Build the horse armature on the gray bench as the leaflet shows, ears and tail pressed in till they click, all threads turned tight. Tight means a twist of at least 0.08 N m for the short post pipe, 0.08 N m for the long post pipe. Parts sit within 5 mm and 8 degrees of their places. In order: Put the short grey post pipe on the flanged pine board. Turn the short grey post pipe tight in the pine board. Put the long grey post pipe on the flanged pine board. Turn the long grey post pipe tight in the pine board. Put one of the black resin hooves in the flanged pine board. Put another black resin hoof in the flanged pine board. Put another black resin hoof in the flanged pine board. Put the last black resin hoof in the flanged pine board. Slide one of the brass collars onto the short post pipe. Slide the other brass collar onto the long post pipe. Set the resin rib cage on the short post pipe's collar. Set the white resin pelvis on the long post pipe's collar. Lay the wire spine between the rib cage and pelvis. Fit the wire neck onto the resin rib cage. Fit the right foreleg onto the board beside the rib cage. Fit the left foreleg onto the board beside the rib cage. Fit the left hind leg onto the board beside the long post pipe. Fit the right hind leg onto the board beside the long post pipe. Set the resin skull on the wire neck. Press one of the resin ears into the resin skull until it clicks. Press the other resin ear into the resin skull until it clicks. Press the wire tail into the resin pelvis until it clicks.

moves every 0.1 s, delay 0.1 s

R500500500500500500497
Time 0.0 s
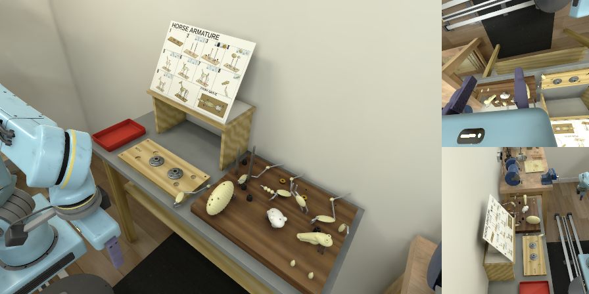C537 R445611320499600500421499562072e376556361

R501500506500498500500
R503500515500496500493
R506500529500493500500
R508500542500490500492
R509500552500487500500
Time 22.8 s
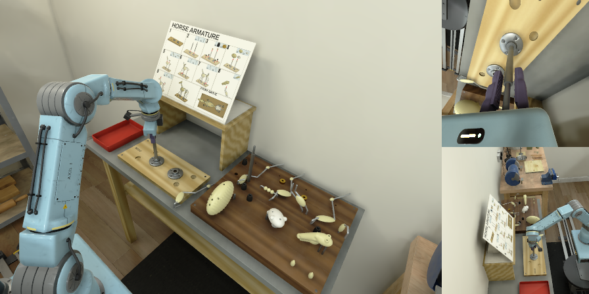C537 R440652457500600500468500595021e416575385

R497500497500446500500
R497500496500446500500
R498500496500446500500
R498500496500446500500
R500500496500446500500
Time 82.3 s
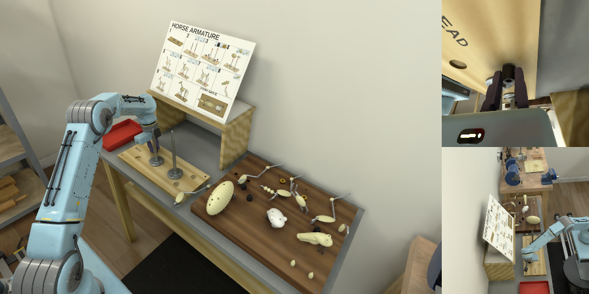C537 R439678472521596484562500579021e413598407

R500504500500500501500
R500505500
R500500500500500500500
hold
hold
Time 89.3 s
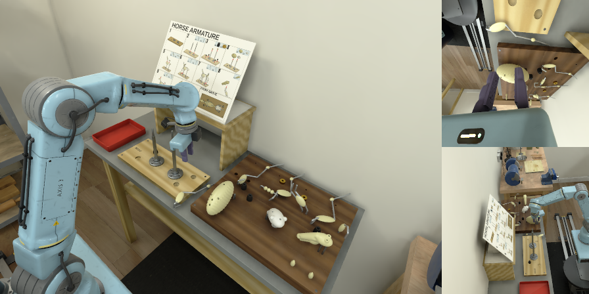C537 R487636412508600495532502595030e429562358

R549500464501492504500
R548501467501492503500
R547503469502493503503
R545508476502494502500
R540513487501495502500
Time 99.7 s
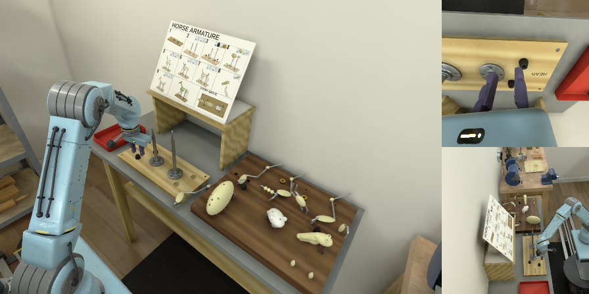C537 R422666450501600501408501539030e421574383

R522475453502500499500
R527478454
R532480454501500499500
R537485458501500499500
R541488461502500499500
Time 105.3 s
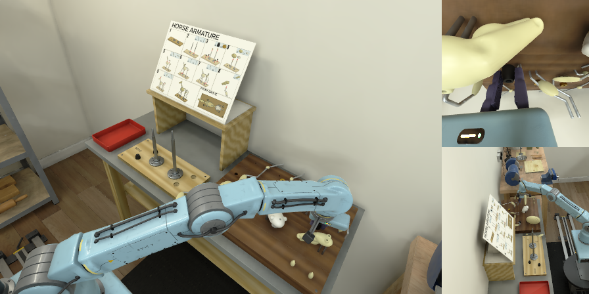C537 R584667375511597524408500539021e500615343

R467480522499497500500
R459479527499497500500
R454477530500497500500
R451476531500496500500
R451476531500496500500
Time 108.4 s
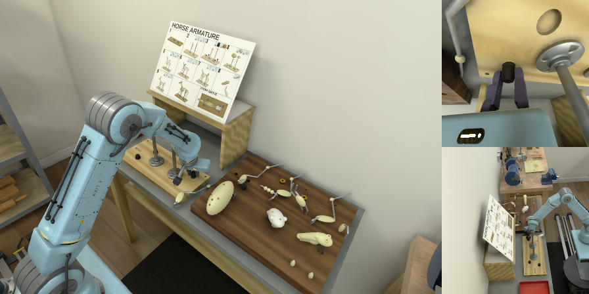C537 R479679435504597526401500515021e447574371

R501505500
R500500500
hold
hold
hold
hold
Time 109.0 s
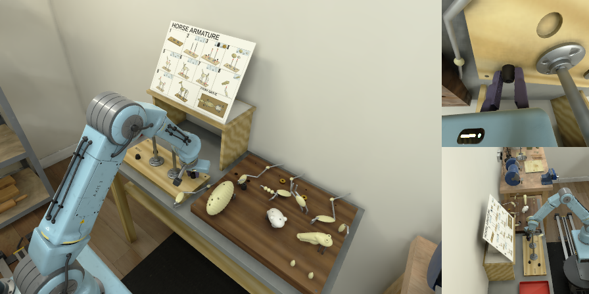C537 R479679435504597526401500515021e448575371

hold
hold
R500501500
hold
R500502500
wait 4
R500503501
R500502501
R501502500
R501502499
hold
R499502499
hold
R499502500499500501500
hold
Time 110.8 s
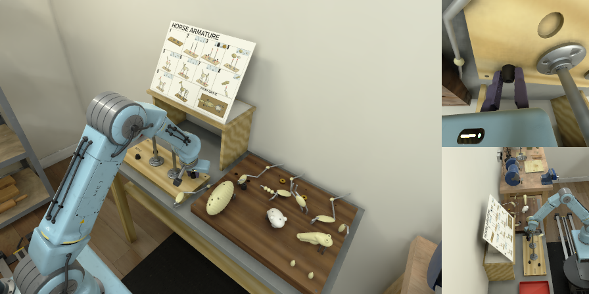C537 R479679435504596526401501514021e448575371

hold
R499502499500499500500
R500502500
R500503500
hold
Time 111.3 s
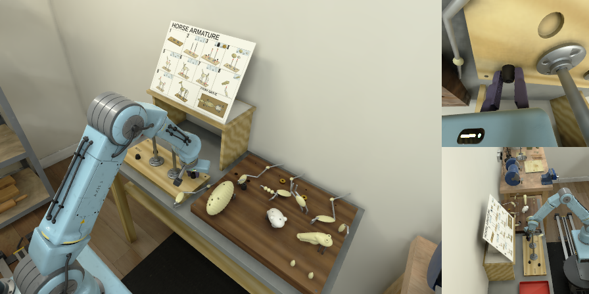C537 R479680435504597526401500513021e448575372

R499500499
R499500499
R499501499
R500502500
R500503500
R500504500500500500500
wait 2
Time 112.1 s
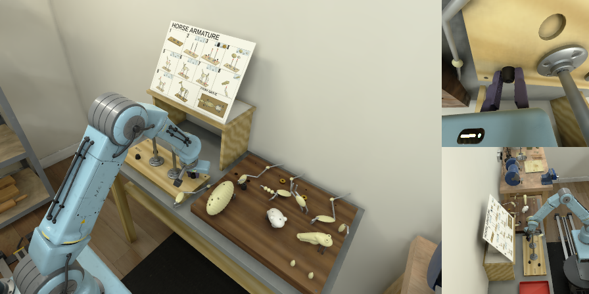C537 R479680435504596526401500513021e448575372

R500503500
R500502500
hold
hold
R499502500
R500502501
R501502500
hold
R500502499
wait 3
R499502499
R498502499
R498502500
R499503501
hold
R499502501
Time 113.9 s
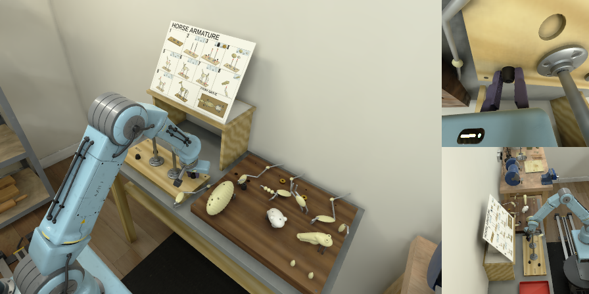C537 R479680435504596526401500514021e448575372

R499502502
R500502502
R502502502
R502502501
R502502500
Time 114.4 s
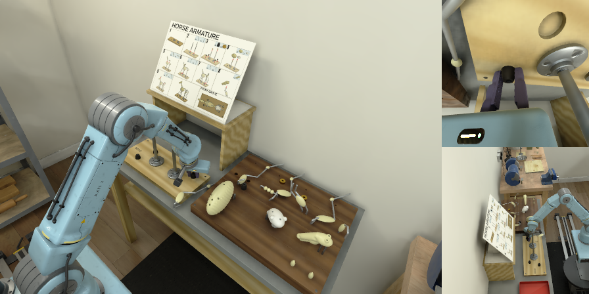C537 R479680436504597526401500514021e448575372

R503502499
R503502498
R503502497
hold
R502502496
R501502497
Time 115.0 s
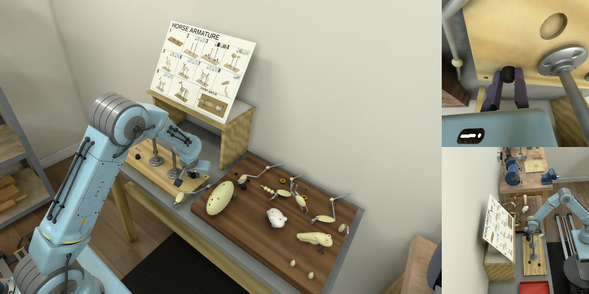C537 R480680436504596526401500513020e449575371

R501502497499500500500
R500502499499499500500
R500502500499499500500
R500502501500499500500
R500502501500499500500
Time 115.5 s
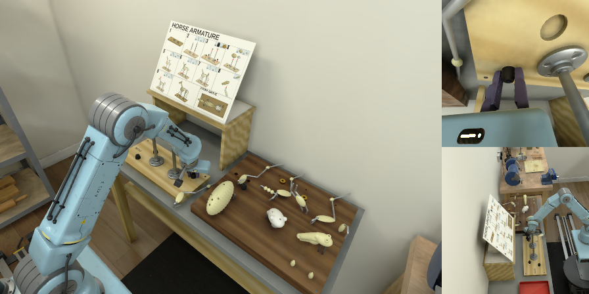C537 R479680436504596526401501511021e449575371

R499502502500499500500
hold
R499502501
hold
hold
R498502501
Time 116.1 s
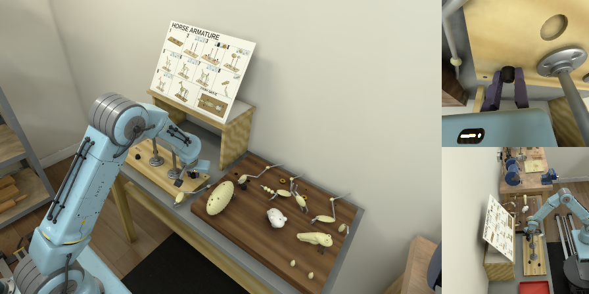C537 R479680436504596526401501511021e449575372

R497502501
R496502501
hold
R495502502
R500500500500500500500
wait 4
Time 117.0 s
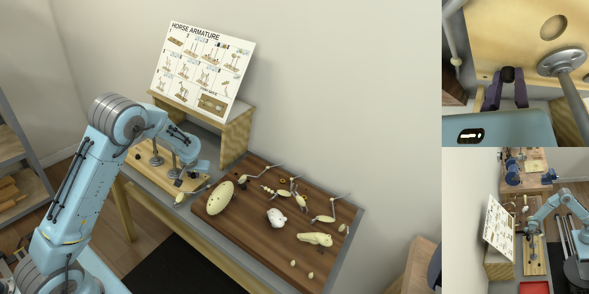C537 R479680436504596526401501511021e448575371

R499500501500500500510
R499500501500500500509
hold
R500500500
R500499500
R499494500
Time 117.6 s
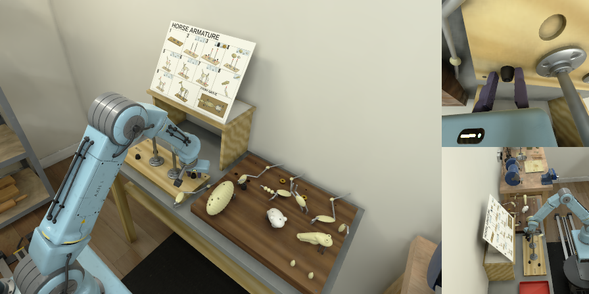C537 R479680436504596526401502511030e448575372

R498488500
R500482499500499500500
R505478498500498500500
R512478495500495500500
R520480491500491500500
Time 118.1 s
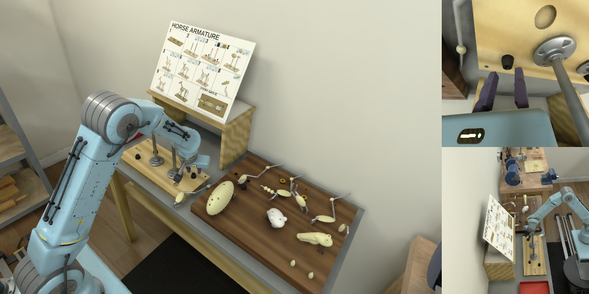C537 R480672435504596526400502508030e446572367

R531478486500486500500
R538476482500483501503
R543478480499481501500
R546482479499479500504
R548490478500478500500
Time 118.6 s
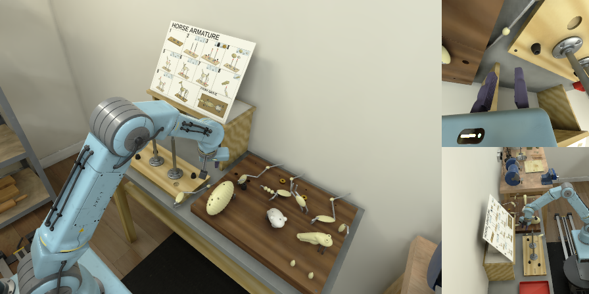C537 R499660427495597525402501479034e459574357

R550498477500478500500
R545505479500481501500
R537508483500483500503
R528512487500487500500
R518515492500492500500
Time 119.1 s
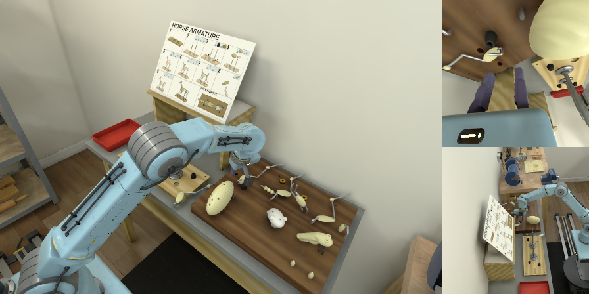C537 R522659418487597522415500447037e474584354

R510516495500496500500
R505515498500498500500
R501510500
hold
hold
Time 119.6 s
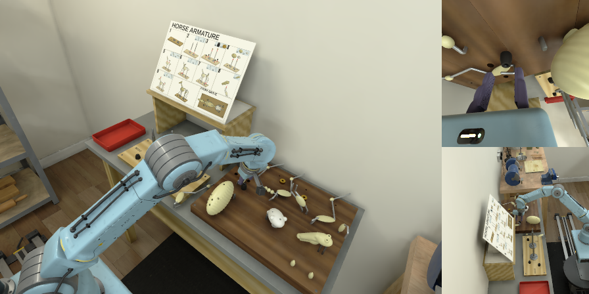C537 R528667416484597520420500440037e480590354

R500500500
R501502500
R502509499
R503515499500500500492
R503516500
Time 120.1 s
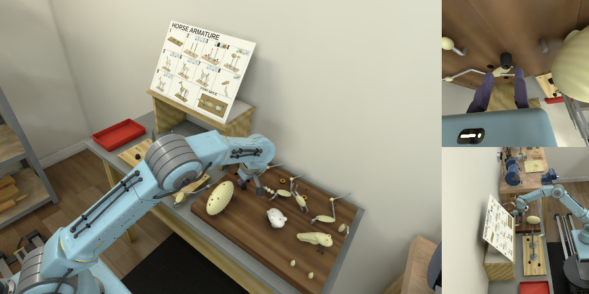C537 R528669416485597520420500440037e481591354

R503513501
R502507501
hold
R500500500500500499471
hold
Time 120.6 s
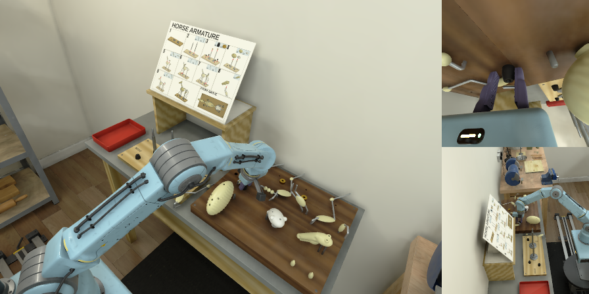C537 R529674416485597520420500440027e482593355

hold
hold
hold
hold
R499491500
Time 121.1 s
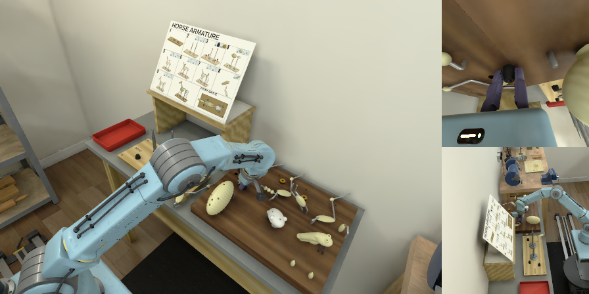C537 R529674416485597520420500440020e482593355

R498481501500501500500
R492475501500502500500
R484474502500504501500
R472473504500506501500
R462475506500508500500
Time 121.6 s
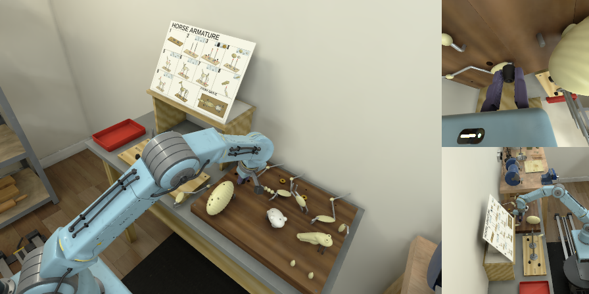C537 R524663417486597521417500444020e475584353

R453483508499511500500
R448491508499512500500
R443496509500513500500
R441499509500513500500
R443502509500513500500
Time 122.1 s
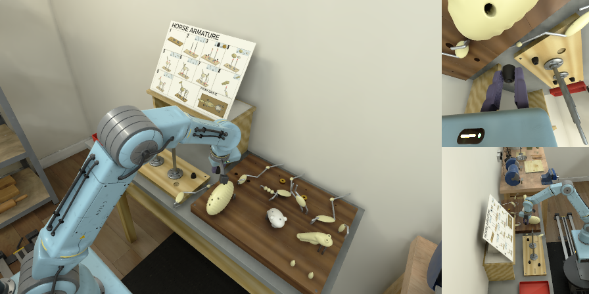C537 R496657419491597523407501463020e454569351

R447506508500512500500
R452515507500511500500
R458525506500509500500
R467531505500507500500
R474532504500506500500
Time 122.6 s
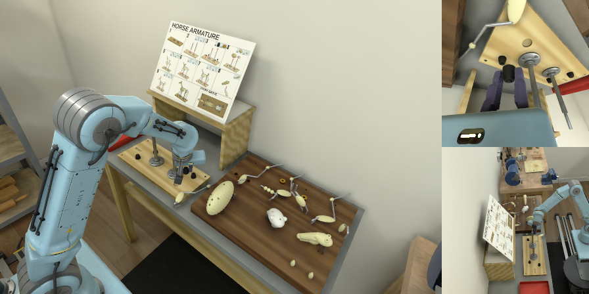C537 R472663422496597525402501481020e443564353

R483529502500504500500
R492523501500502500500
R498513500
hold
hold
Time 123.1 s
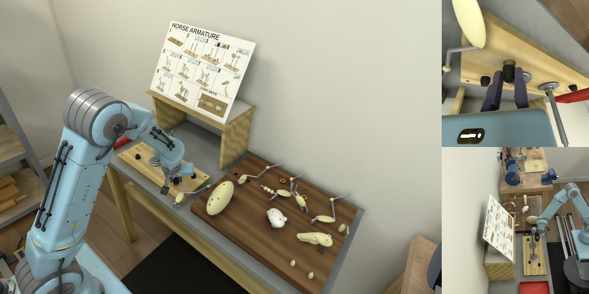C537 R464677423498597525401501488020e444567360

hold
hold
R500502500499500500500
R500504501
R499505501
R500505500
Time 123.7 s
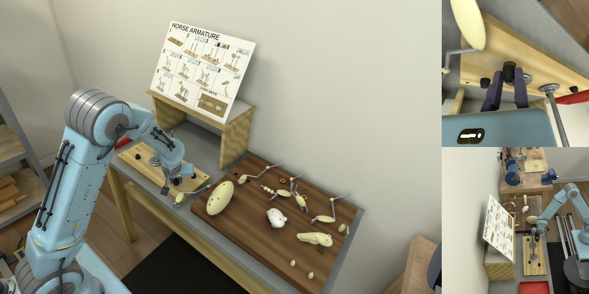C537 R464677423498597524401501488020e444568361

R500505500
R500505500
R500505500
R500505500
hold
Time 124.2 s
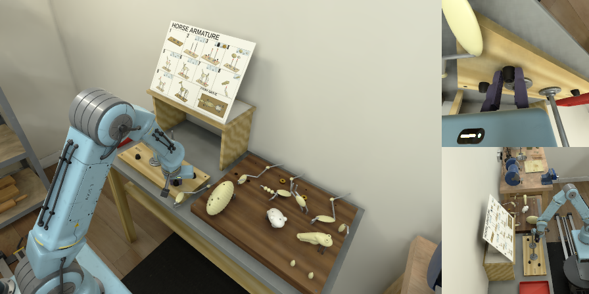C537 R464680423498597524401501488020e445569363

R500500500
hold
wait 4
R500500500500500500510
R500500500500500500509
hold
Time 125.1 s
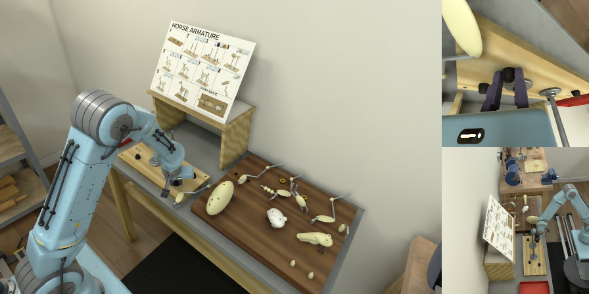C537 R464680423498597524401501488021e445569363

hold
R500499500
R499494500
R498486500
R501476501499500500500
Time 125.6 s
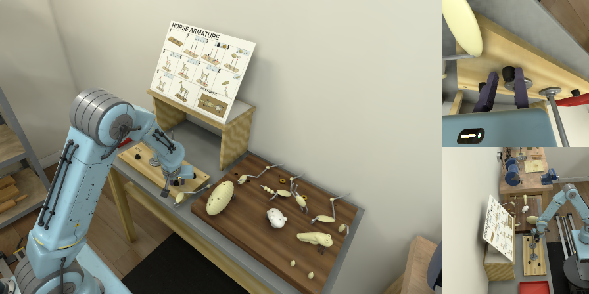C537 R463678423498597524401501488029e443567361

R507468502499500500504
R517460506498500500500
R525456508497500500504
R528456510497500500500
R527456510497500500500
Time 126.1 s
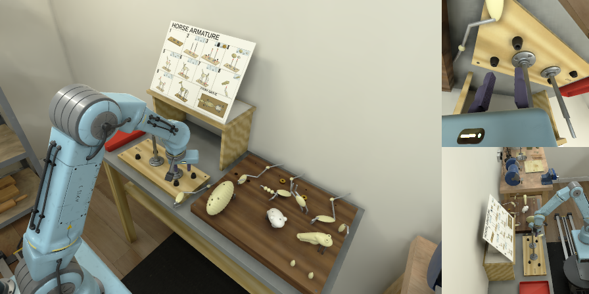C537 R471659426498598521401501488036e440564356

R522465508
R515477505498500500500
R508489502
hold
hold
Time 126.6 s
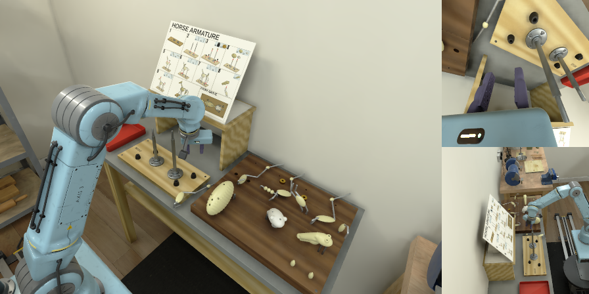C537 R479645429499598518401501488036e441565356

hold
hold
B500494500
B500483500
B501470500
B501459500
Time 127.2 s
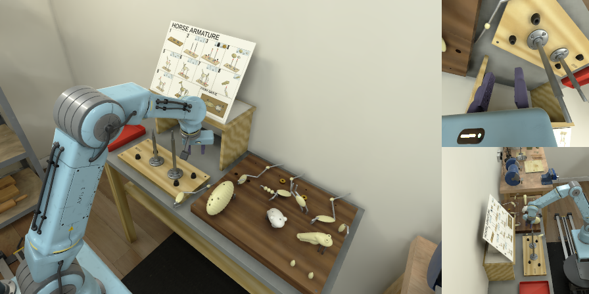C537 R482645428499598517401501488036e443565355

R501500500 B500450500
B499444499
B500440499
B501438500
B500438500
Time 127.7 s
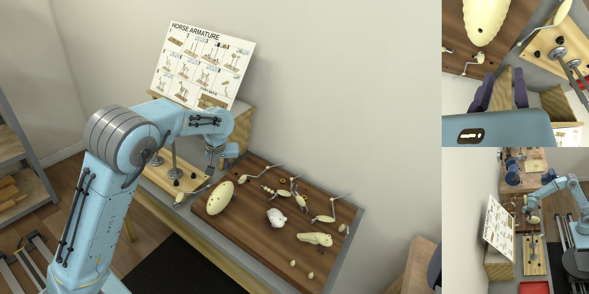C537 R506645408499598518401501488036e471565333

B500442500
B500448500
B500454500
B500464499
B500474500
